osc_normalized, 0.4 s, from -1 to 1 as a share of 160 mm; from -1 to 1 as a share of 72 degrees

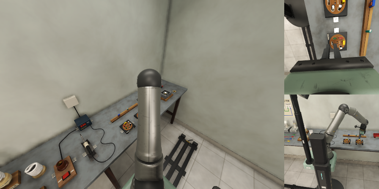R 397 -361 911, 8 18 -98, 100 -1 8, 12. Base. Camera -7 86 1521, 55 -59 -58, -73 -68 0

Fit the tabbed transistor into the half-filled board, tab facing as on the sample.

[-0.056, 0.064, 0.169, -0.155, -0.061, -0.012, 0.78, 0.000, 0.000, 0.000]
